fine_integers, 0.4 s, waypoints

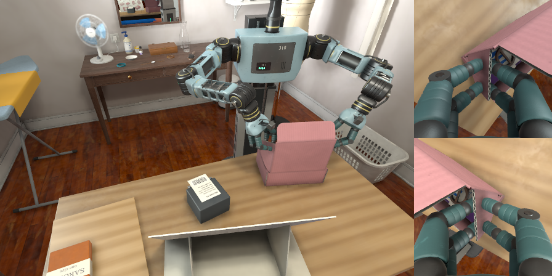R 565 -122 964, 13 46 -88, 55 -77 -32, 0, tips 19 -8 128, 19 5 127, -19 5 127, -19 -8 128. L 563 129 965, 13 -45 -88, -54 -78 32, 0, tips 19 7 131, 19 -6 130, -19 -6 130, -19 7 131. Base. Camera 1245 -377 1520, -80 4 -60, 6 100 -2
56465,-12173,96363,-25981,-7342,-3550,0,1869,-844,12831,1857,487,12666,-1857,541,12710,-1857,-784,12816,56297,12865,96522,26055,-7230,3542,0,1863,657,13086,1857,-631,12991,-1857,-603,12994,-1857,700,13066,0,0,0

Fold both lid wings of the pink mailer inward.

55557,-10864,96170,-26309,-2626,-5108,0,1875,580,12100,1857,-1439,11501,-1857,-1562,11506,-1857,1512,11319,55417,11598,96323,26367,-2576,5043,0,1868,-1485,11830,1857,2176,11087,-1857,2264,11124,-1857,-2287,10975,5,-6,-2
